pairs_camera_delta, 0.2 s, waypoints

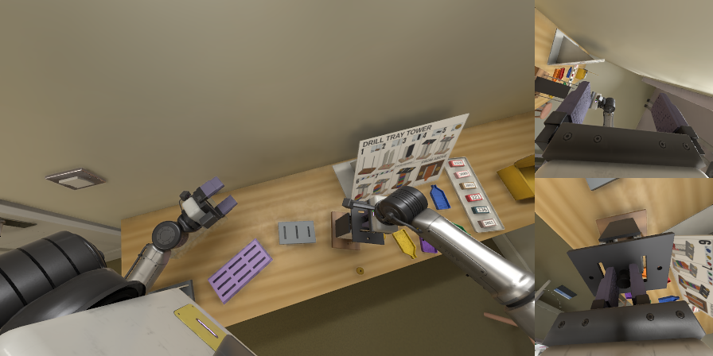R 319 133 647, 0 39 92, 10 -92 39, 20. L -120 43 579, 76 -62 21, -21 -54 -82, 94. Base. Camera 867, 0 -39 -92

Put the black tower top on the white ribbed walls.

R: position x=-1 y=+3 z=+9 rotation rx=-0.5 ry=+0.0 rz=+0.0 grip=-20 | L: position x=+0 y=+0 z=+0 | base forward=+0 left=+0 turn_left=+0.0
